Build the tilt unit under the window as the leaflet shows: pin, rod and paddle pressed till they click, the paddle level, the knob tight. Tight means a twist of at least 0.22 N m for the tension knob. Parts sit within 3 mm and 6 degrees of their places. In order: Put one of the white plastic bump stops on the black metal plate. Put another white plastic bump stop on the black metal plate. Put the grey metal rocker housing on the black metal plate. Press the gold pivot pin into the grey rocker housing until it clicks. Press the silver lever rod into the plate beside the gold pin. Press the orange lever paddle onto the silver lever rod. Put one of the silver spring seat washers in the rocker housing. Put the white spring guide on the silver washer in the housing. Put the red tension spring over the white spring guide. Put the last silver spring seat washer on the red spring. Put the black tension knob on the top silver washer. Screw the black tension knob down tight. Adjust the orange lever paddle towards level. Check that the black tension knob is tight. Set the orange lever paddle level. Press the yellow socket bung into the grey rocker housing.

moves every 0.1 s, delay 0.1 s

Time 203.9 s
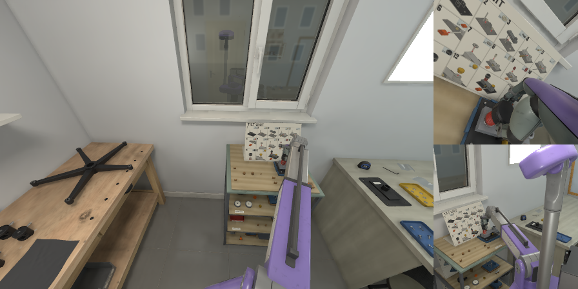C537 R620667440500600500530500595037t510520622i525571623m508573623r492528564l483531556e604618389

R502499498500505500500
Rt510536485i496481495m498477491
hold
Rt511537485
R501499498
R500499499500500500500t512537485
hold
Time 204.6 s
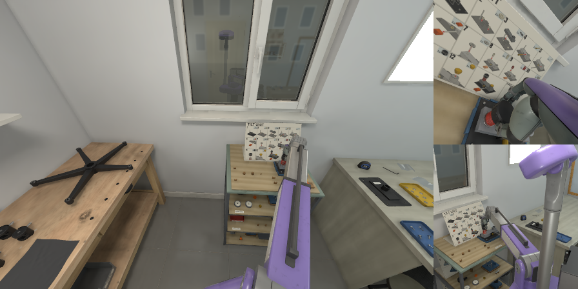C537 R620667440500600501534499594037t511520622i526570623m509573623r492528564l483531556e603618390

hold
Rt513537485m497477491
R500499499500500500500
hold
hold
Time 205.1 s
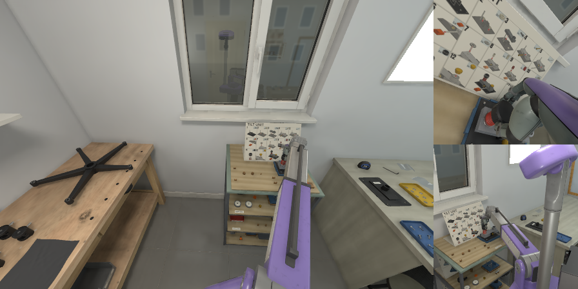C537 R620667440500600501533499594037t513520622i525570623m507573623r492528564l483531556e603618390

hold
R500499498500498500500t509527491i497487497m498484495
R501498498500494500500t503508499i499496500m499495499r500500499
R501498498500494500500t500499500i501500500m501500500r500500501
Rt499499500i501500500m501501500r499500500
Ri500500499r500500499
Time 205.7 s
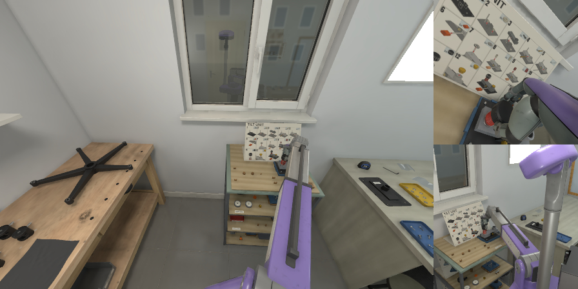C537 R620667440500600501527499596039t514519622i525572623m507574624r492528564l483531557e605618389

R500498498t499500500i499500500m500501500r500500499
R500491499t499497500i499502500m500503500
R501483498500501500500t500494499i499507500m499506499r500500503l500500502
R504478491500507500500t501493500i498511500m499509499r499501506l500500508
R509479482500514500500t501496500i499508500m499506499l500499508
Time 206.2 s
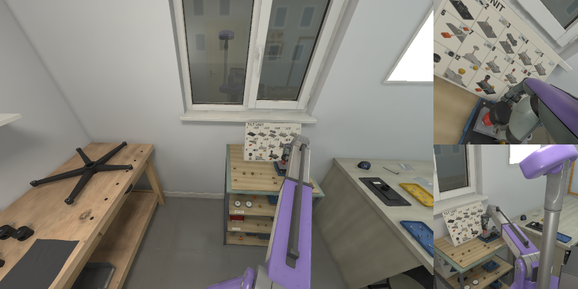C537 R620664440500600501527499596046t513515622i525575623m507578624r492528565l483531557e605615389

R516485469500524500500m500502500r499503507l500500506
R521494460500531500500t501500500r500502505
R523502456500535500500m500499500r500502504l500501502
R522506458499536500500r500501503l500501502
R521510460499536500500r500500503l500501506
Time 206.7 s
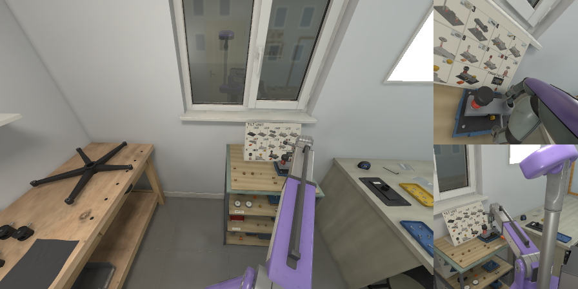C536 R627658428500600501562499578057t515512622i524583623m507583623r492531575l483531565e601610381

R520513462499537500500
R519518463499537499500
R519523465499537499500
R516530470499534499500
R512535477499530500500
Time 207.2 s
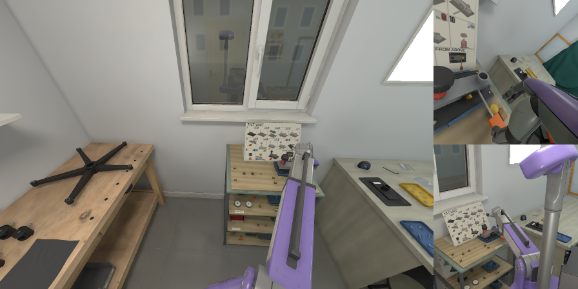C536 R637665410500600501596500529057t515512622i524583623m507583623r492531579l482532570e599616375

R507532486499522500500
R503525493499514500500
R501514498499507500500
hold
hold
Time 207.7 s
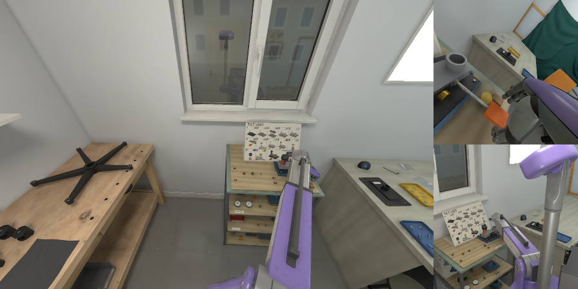C536 R640678403500600501600500495057t515512622i524583623m507583623r492531579l482532570e600627378

hold
R499505499t500503500i500498500m500497500
R499510499t500504500i500496500m500495500
R500513499t500504500
R500511500t500503500i500497500
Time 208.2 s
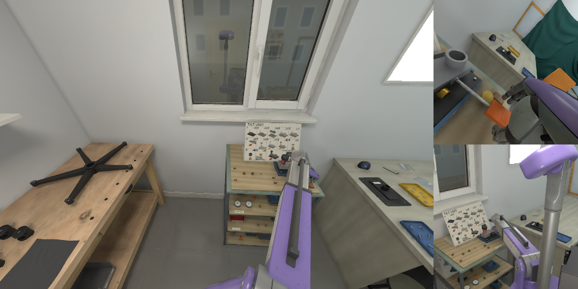C536 R640681403500600500600500495051t515514622i524581623m507580623r492531579l482532570e600629379

R500508500t500502500i500497500
R500505500t500502500
Rt500506499i499496500m500495499r500500498l500501500
Rt500499500i500499500m500499500r500500499l500501501
Rt500501500i500499500m500499500
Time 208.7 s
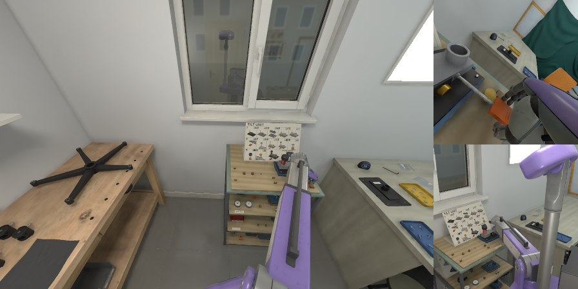C536 R641684403500600500600500495042t515519622i524576623m506576622r492531578l482532570e601632379

Rt500498501i500501500m500502501
Ri500501500
Rt500502500i500495500m500497500
Rt500506500i500494500m500494500
Ri500493500
Rt500505500i500495500m500495500
Rt500504500i500498500m500499500
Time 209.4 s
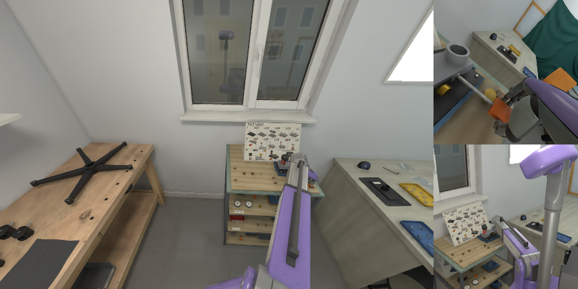C536 R641684403500600500600500495035t515523622i524572623m507572623r492531578l482532570e601632379

Rt500501499i500496499m500498499
Rt500508498i499493499m500495499r500499498l500500499
Rt501514496i499489498m499492497r500499496l501499496
Rt501518495i498487498m499490497
Rr500499496l502499496
Rt502518495r500499496l502500496
R500499499r500499496l501500496
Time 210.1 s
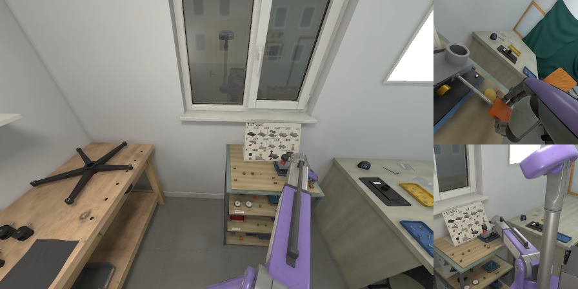C536 R641684403500600500600500495031t515524622i523570623m506570623r492530574l483531566e601633379

R501499499r500499496l501499496
R503500499r500499496l500499496
Rr500499496l500500496
R503499499i499489498r500499496
Rr500499496l500500498
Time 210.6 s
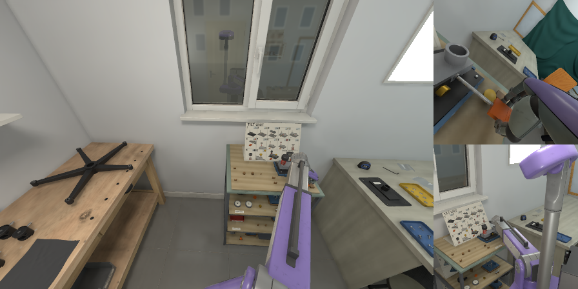C536 R641684403500600500600500495031t515523622i523569623m506569623r492529569l483531559e602633379

hold
Rm500494498r500500497l501500499
hold
hold
hold
Rr500501498
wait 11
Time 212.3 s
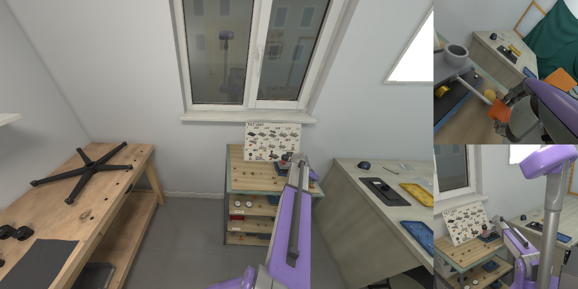C536 R642684403499600500600501495031t515523622i524568623m506569622r492529565l484531556e602632379

hold
hold
hold
hold
hold
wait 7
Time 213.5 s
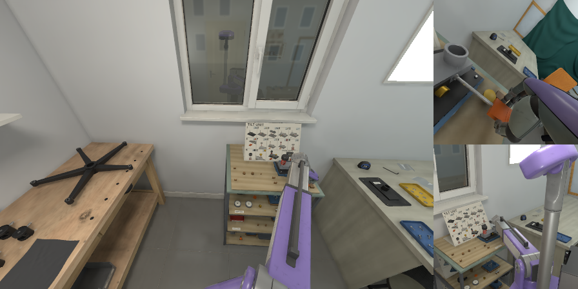C536 R642684403500600500600500495031t515523622i524568623m506569622r492529565l484531556e602632379

hold
hold
hold
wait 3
R503500499
R504500499
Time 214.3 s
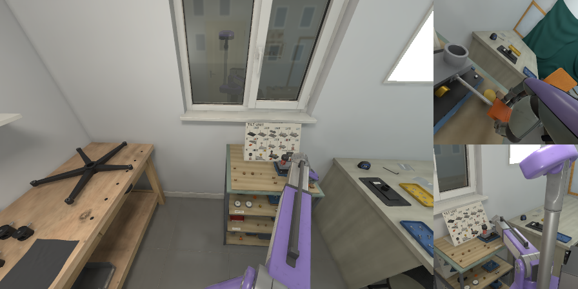C536 R642684403500600500600500495031t515523622i524568623m506569622r492529565l484531556e602632379

hold
Rt501521494i499492498m500496499r499500498
R503499499
hold
R503499499499500499500
hold
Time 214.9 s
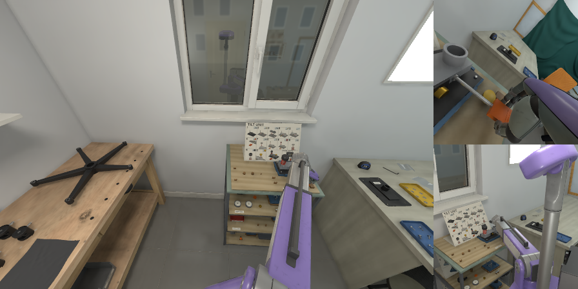C536 R642684403499600500600501495031t515521622i523567623m506568622r492529565l483531556e603632379

hold
hold
hold
hold
hold
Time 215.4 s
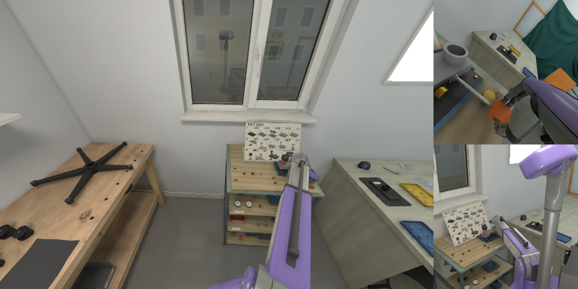C536 R642684403500600499600500495031t515521622i523567623m506568622r492529565l483531556e602632379

hold
hold
hold
hold
hold
hold
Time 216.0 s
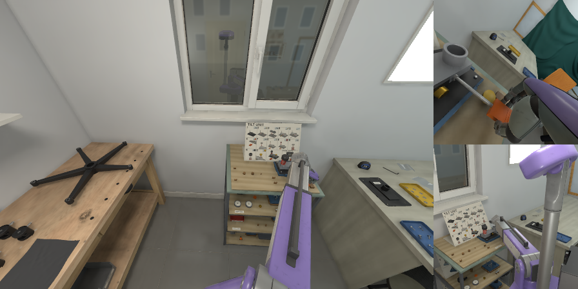C536 R642684403500600499600500495031t515521622i523567623m506568622r492529565l483531556e602632379

hold
hold
hold
hold
hold
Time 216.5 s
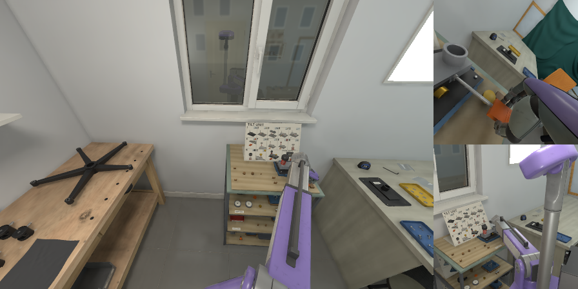C536 R642684403500600499600500495031t515521622i523567623m506568622r492529565l483531556e602633379

hold
hold
hold
R502500498
Rt502521493l500500501
hold
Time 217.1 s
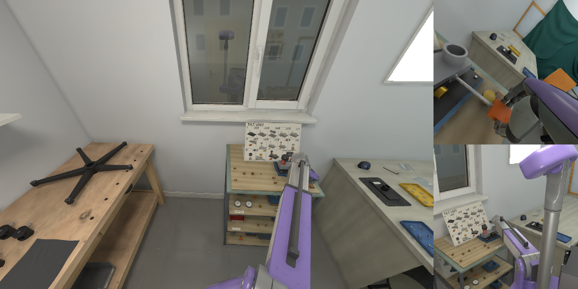C536 R642684403500600499600500495031t515522622i523567623m506568622r492529565l483531556e602633379

hold
hold
hold
hold
hold
hold
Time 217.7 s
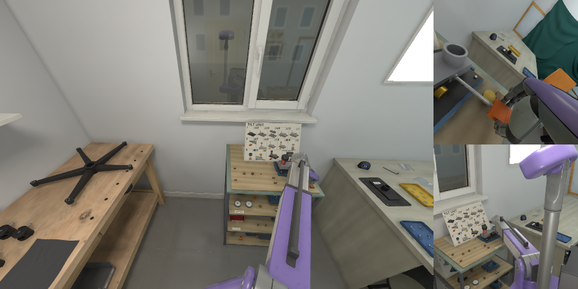C536 R642684403500600499600500495031t515522622i523567623m506568622r492529564l483531556e602633379

hold
hold
hold
hold
R503499498
R504499498
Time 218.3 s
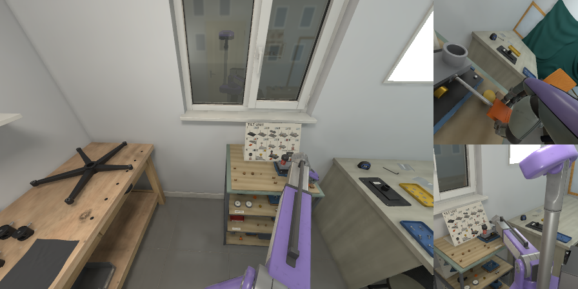C536 R642684403500600499600500495031t515522622i523567623m506568622r492529564l483531556e602633379

hold
R504499498
hold
hold
Rt502522494m500498500
hold
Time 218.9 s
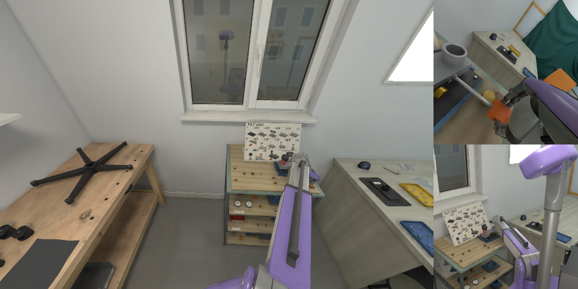C536 R643684403500600499600500495032t515521622i523567623m506568623r492529564l483531556e603633379

hold
Ri500494499
hold
hold
hold
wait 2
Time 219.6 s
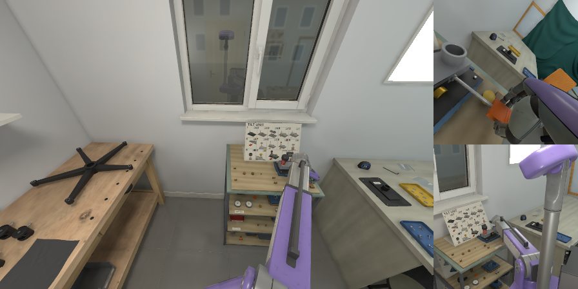C536 R643684403500600499600500495032t515521622i524567623m506568623r492529564l483531556e603633379

hold
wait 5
Rm500497499
hold
hold
hold
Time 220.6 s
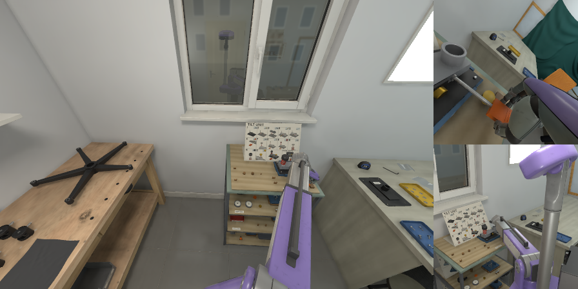C536 R643684403500600499600500495031t515521622i524567623m507568623r492529564l483531556e603633379

hold
hold
hold
hold
hold
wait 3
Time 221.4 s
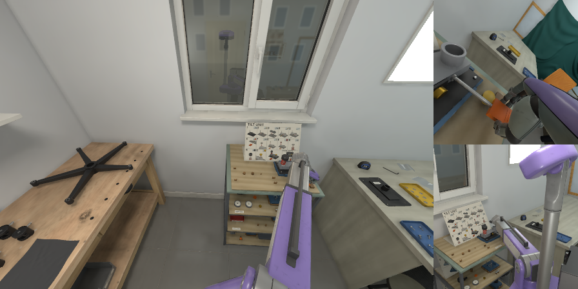C536 R643684403500600499600500495031t515521622i524567623m507568623r492529564l483531556e603633379

hold
hold
hold
hold
hold
hold
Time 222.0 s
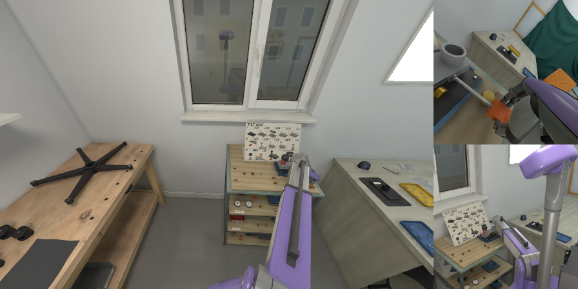C536 R643684403500600499600500495031t515521622i524567623m507568623r492529564l483531556e603633379

hold
hold
hold
hold
hold
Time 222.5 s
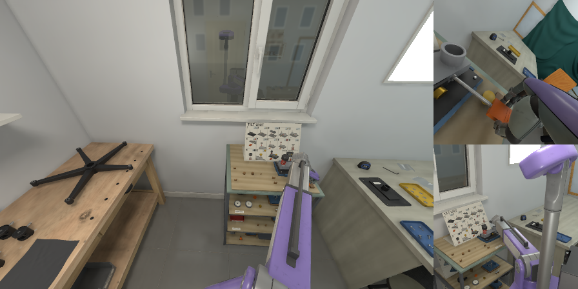C536 R643684403500600499600500495031t515521622i524567623m507568623r492529564l483531556e603633379

hold
hold
hold
hold
hold
hold
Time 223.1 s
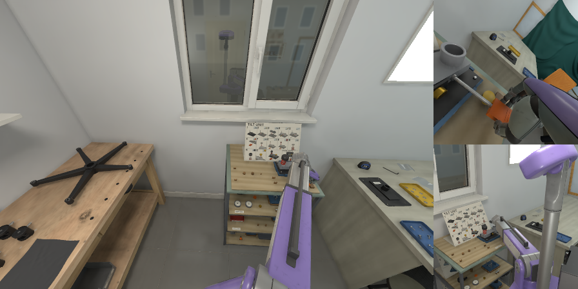C536 R643684403500600499600500495031t516521622i524567623m507568623r492529564l483531556e603633379

hold
hold
hold
hold
hold
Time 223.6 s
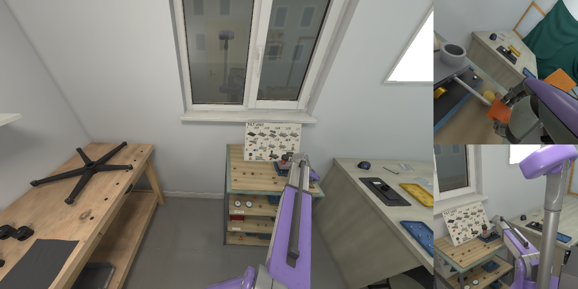C536 R643684403500600499600500495031t516521622i524567623m507568623r492529564l483531556e603633379

hold
hold
hold
hold
hold
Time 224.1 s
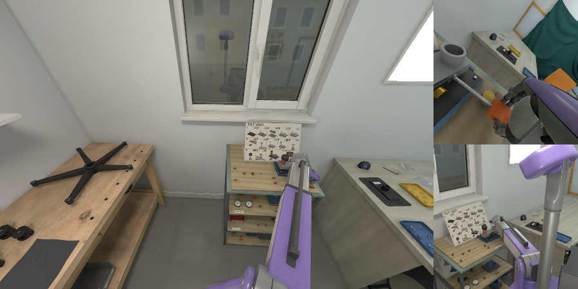C536 R643684403500600499600500495031t516521622i524567623m507568623r492529564l483531556e603633379

Ri498492499
hold
hold
hold
hold
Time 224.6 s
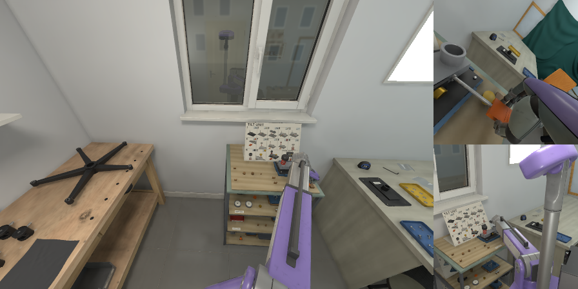C536 R643684403500600499600500495031t516521622i524567623m507568623r492529564l483531556e603633379

hold
hold
hold
hold
hold
